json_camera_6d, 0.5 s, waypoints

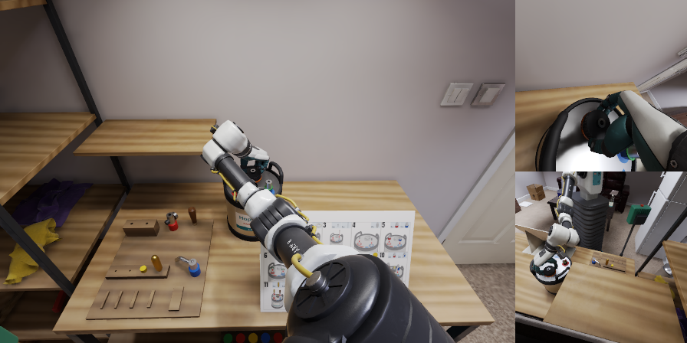R -16 5 896, -2 79 61, 73 -41 55, 51, tips 15 14 124, 24 81 125, 6 80 125, -10 42 56, -22 42 51. Base. Head -56 38. Camera 772, 0 -79 -62
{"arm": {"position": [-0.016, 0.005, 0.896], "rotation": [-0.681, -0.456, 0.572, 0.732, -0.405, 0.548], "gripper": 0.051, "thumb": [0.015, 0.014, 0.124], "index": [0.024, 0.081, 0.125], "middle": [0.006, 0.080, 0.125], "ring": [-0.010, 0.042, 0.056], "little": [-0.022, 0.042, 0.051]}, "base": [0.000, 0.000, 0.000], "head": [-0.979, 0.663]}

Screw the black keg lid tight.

{"arm": {"position": [-0.016, 0.005, 0.896], "rotation": [-0.618, -0.487, 0.617, 0.786, -0.371, 0.495], "gripper": 0.055, "thumb": [0.015, 0.011, 0.124], "index": [0.024, 0.083, 0.125], "middle": [0.006, 0.083, 0.125], "ring": [-0.010, 0.042, 0.056], "little": [-0.021, 0.041, 0.051]}, "base": [0.000, 0.000, 0.000], "head": [-0.978, 0.663]}
